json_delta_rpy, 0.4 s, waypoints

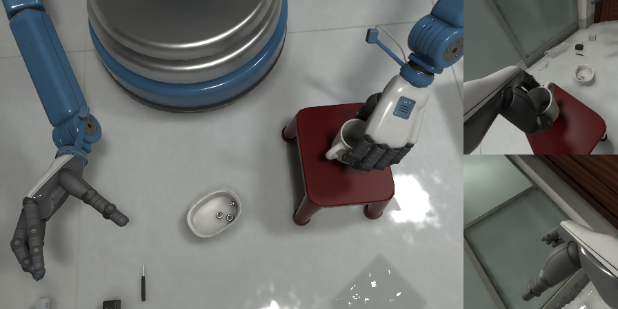R 726 -201 411, 82 57 8, 49 -76 43, 136, tips 21 -16 175, 30 148 177, 6 149 178, -18 150 173, -40 147 146. L 531 381 274, -3 -22 -97, -94 34 -5, 69, tips 22 -22 177, 29 -113 178, 6 -112 178, -18 -106 173, -39 -108 155. Camera 839 87 1155, -32 1 -95, 9 100 -2

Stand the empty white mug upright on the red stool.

{"right": {"position": {"x": 0.0, "y": 0.0, "z": 0.1}, "rotation": {"roll": 0.1, "pitch": -0.1, "yaw": 0.0}, "thumb": {"thumb_x": -0.1, "thumb_y": 0.0, "thumb_z": 0.0}}, "left": {"position": {"x": -1.0, "y": 0.1, "z": -6.0}, "rotation": {"roll": 0.7, "pitch": 0.5, "yaw": 0.0}, "grip": 0.40, "thumb": {"thumb_x": 2.2, "thumb_y": -28.0, "thumb_z": -5.0}, "index": {"index_x": -1.2, "index_y": 20.1, "index_z": -3.0}, "middle": {"middle_x": 0.9, "middle_y": 8.9, "middle_z": -1.5}, "ring": {"ring_x": 0.0, "ring_y": 0.2, "ring_z": 0.0}, "little": {"little_x": 0.0, "little_y": 0.2, "little_z": 0.0}}}
